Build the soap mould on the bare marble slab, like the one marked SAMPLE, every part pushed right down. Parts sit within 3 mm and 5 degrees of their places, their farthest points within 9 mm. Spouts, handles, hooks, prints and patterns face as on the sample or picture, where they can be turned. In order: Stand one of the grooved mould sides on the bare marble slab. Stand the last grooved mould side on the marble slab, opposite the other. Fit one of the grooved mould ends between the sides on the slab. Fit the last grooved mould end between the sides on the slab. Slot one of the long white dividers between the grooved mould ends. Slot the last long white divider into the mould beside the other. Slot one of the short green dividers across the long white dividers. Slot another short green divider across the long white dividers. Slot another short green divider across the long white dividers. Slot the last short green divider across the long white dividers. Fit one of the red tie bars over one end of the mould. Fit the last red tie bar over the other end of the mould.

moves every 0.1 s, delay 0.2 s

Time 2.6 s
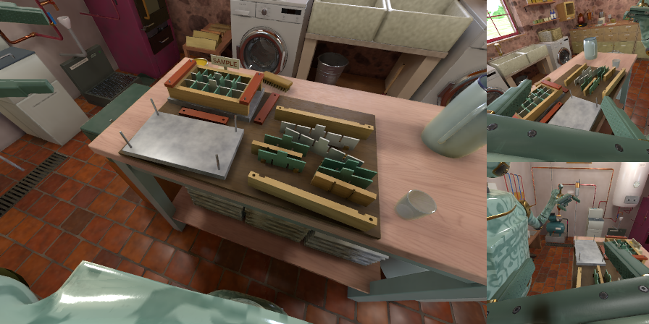C554 R566528282405514527523475594110e613587239 L428532328591521535525540412110e379578265

hold
B502496503
B508485511
B516472522
L504499501 B522461530
R504501501 B525456534
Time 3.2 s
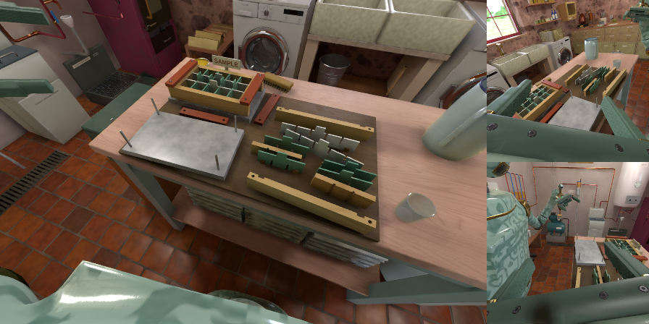C554 R566528282405514527523474594110e613587238 L428533328591521535525540412110e379578266

B525456533
B521463528
B514476519
B506490509
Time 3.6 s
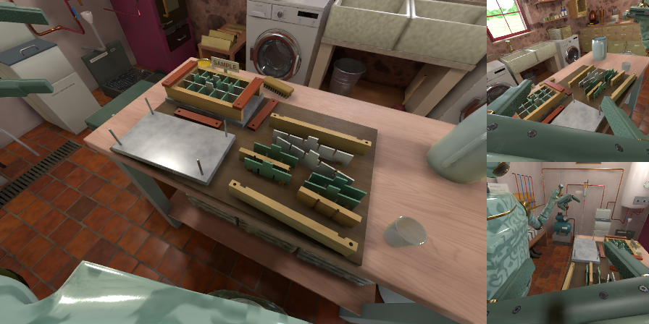C554 R566528282405514527523475594110e611587237 L427532328591521535525540412110e376578266

hold
hold
hold
hold
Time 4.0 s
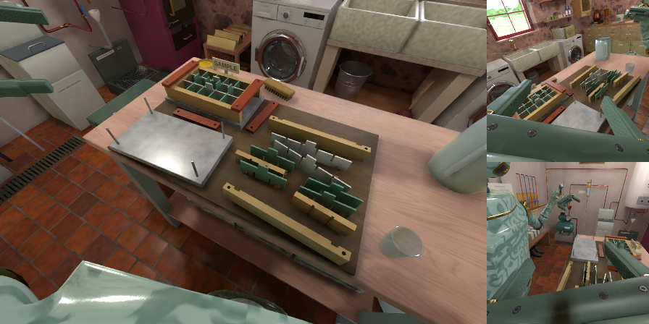C554 R566528282405514527523475594110e613587239 L428533328591521535525540412110e379578265

hold
hold
hold
L502500500
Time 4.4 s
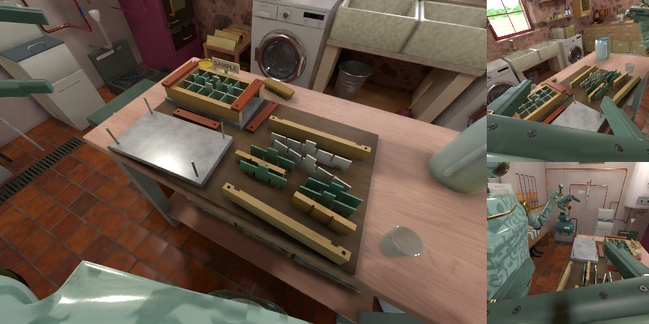C554 R566528282405514527523475594110e613587239 L428532328591521535525540412110e379578265

L506500501499501500500
L511501502499503499500
L517502503499505499500e505501511
L523503504498506499500e506502514
